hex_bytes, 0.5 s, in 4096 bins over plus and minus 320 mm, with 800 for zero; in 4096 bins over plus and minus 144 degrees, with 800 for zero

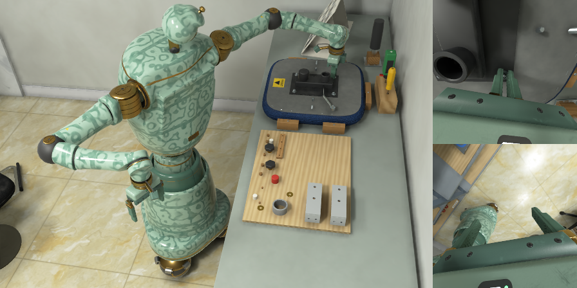R -308 1257 1120, -1 100 1, -69 0 -73, 110. L 457 1289 1908, 1 100 1, 40 -1 92, 9. Base. Camera 1367, -4 66 75, 100 6 0

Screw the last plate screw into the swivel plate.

8008008008008008000007FD7FE7E0803804846FFF800800800
